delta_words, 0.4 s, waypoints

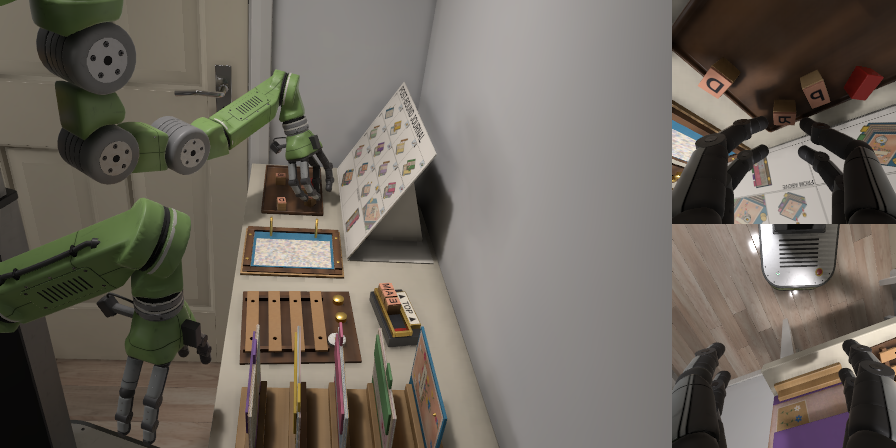R -179 642 555, 0 100 0, 30 0 95, 126, tips 18 -74 147, 18 74 147, -18 74 147, -18 -74 147. L 11 694 1234, 36 91 -22, 52 0 86, 34, tips 18 25 147, 18 -26 147, -18 -26 147, -18 25 147. Base. Camera 743, 5 54 84, 100 -8 0

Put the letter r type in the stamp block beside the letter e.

R right 0 tipaway 0i500500500m500500500r500500500 L left 1 down 9 away 1 tipaway 0 close 27t500485496i500519494m500519495r500481495 B500500499
